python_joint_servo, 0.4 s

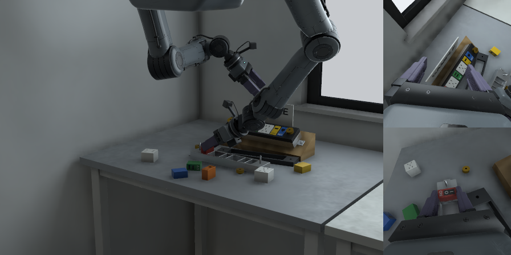R joints 47 2 -126 64 6 10 -128, 278 183 53, -10 82 -57, 99 12 -1, 44. L joints 6 -9 25 95 -77 -60 172, 508 161 214, 46 -50 -73, -83 -54 -16, 94. Torso joints 588. Base. Camera -1069 -1120 611, 67 69 -26, 72 -70 -1
right.servo_j([0.823, 0.038, -2.205, 1.116, 0.098, 0.170, -2.235])
right.gripper.move(0.044)
left.servo_j([0.110, -0.160, 0.441, 1.655, -1.338, -1.041, 3.009])
left.gripper.move(0.094)
torso.move(0.588)
base.move(0.000, 0.000, 0.000)

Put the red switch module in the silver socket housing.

right.servo_j([0.792, 0.014, -2.208, 1.048, 0.103, 0.195, -2.240])
right.gripper.move(0.033)
left.servo_j([0.112, -0.159, 0.443, 1.656, -1.343, -1.041, 3.013])
